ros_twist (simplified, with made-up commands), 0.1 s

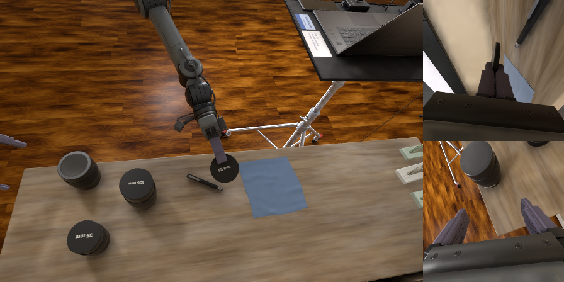R 525 -78 966, -1 63 -77, 95 -23 -20, 94. L 538 444 929, 94 23 -26, -31 26 -91, 7. Camera 813 312 1515, -49 16 -86, 14 98 10

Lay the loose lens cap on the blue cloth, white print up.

right_twist: {linear: {x: 0.000, y: 0.000, z: 0.000}, angular: {x: 0.00, y: 0.00, z: 0.00}}
right_gripper: {position: 0.094}
left_twist: {linear: {x: 0.044, y: 0.193, z: 0.004}, angular: {x: -0.51, y: 0.33, z: 0.41}}
left_gripper: {position: 0.000}
